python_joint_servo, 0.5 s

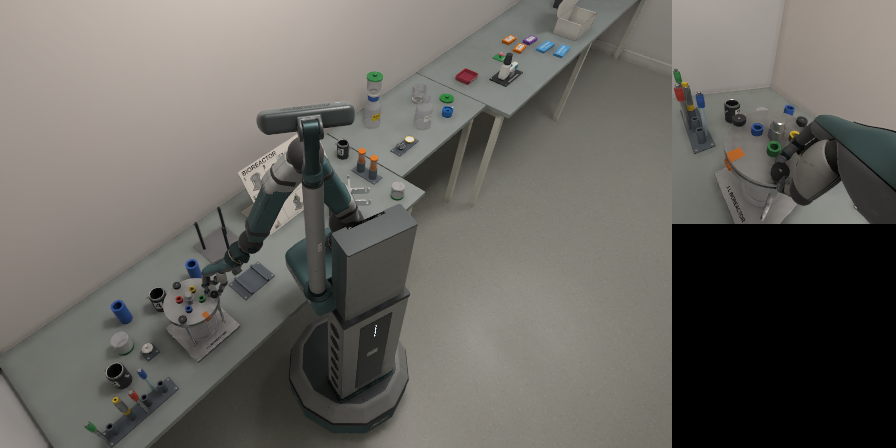R joints -78 15 140 -19 40, 127 459 204, -33 31 -89, 69 73 0, 3, tips 2 35 121, 17 61 126, 7 45 63. Torso joints 663. Base. Camera -773 521 1502, 56 -33 -76, -50 -87 0
arm.servo_j([-1.353, 0.253, 2.436, -0.328, 0.697])
arm.gripper.move(0.003)
arm.move_thumb(0.002, 0.035, 0.121)
arm.move_index(0.017, 0.061, 0.126)
arm.move_middle(0.007, 0.045, 0.063)
torso.move(0.663)
base.move(0.000, 0.000, 0.000)

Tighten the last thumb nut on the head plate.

arm.servo_j([-1.353, 0.258, 2.458, -0.381, 0.761])
arm.gripper.move(0.000)
arm.move_thumb(0.030, 0.071, 0.102)
arm.move_index(0.023, 0.024, 0.106)
arm.move_middle(0.007, 0.044, 0.063)
